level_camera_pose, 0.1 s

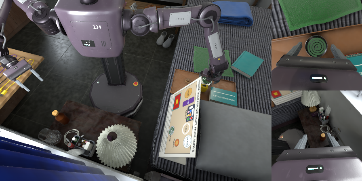R -543 618 414, 56 71 -43, -60 0 -80, 70. L 521 869 615, 20 93 31, 84 0 -54, 102. Base. Camera 973, -1 86 51, 100 1 0
R364654353556571457440500420070 L630717404520593531584500446102 B500500500

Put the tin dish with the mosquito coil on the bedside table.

L630721404520593531584500446102
